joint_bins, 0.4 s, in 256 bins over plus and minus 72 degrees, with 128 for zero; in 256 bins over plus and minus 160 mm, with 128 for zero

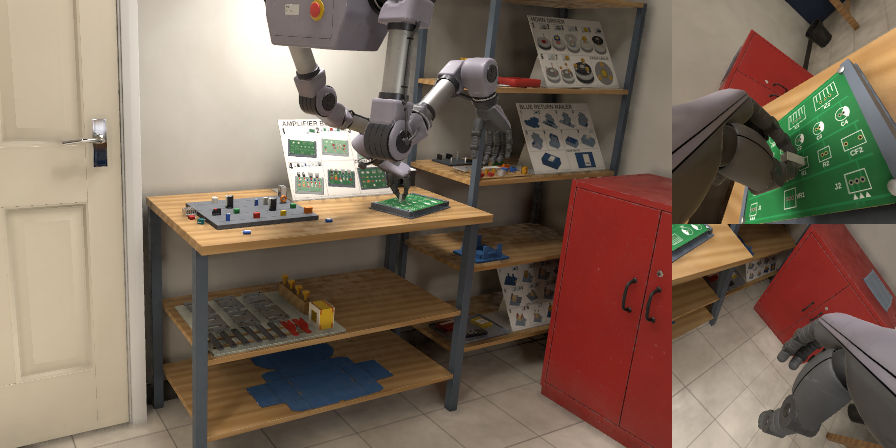R joints -15 3 140 0 -100 0, 314 -287 283, -21 -5 -98, 98 0 -21, 60, tips 15 9 125, 24 84 126, 5 84 125, -14 85 122, -36 84 110. L joints 23 2 51 52 -52 -99, 568 175 48, 33 -4 -94, -35 92 -16, 0, tips 15 -38 123, 21 -56 125, 5 -45 63, -12 -43 56, -28 -40 51. Torso joints 659. Base. Camera -1194 -1232 564, 69 67 -27, 71 -70 6

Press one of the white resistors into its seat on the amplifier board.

128 128 128 128 128 128 160 128 128 128 128 128 128 128 128 128 128 128 128 128 128 128 129 128 125 130 129 125 0 128 128 128 128 128 128 128 128 128 128 128 128 128 128 128 128 128 128 128
